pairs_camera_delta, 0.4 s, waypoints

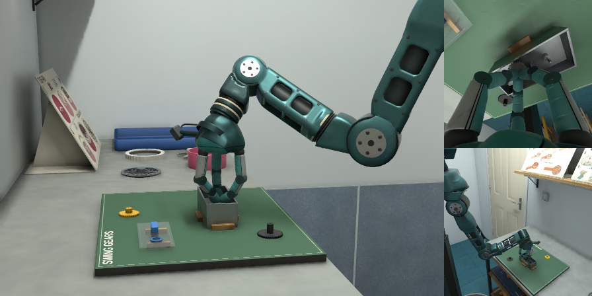R -6 95 1120, -2 98 19, 78 -10 61, 1, tips 0 -8 150, 8 5 150, -8 5 150. Base. Camera 373, 0 -98 -19

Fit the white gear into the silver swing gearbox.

position x=+0 y=+0 z=+0 grip=+11 thumb thumb_x=+0 thumb_y=-8 thumb_z=+2 index index_x=+6 index_y=+3 index_z=+3 middle middle_x=-6 middle_y=+3 middle_z=+3 | base forward=+0 left=+0 turn_left=+0.0
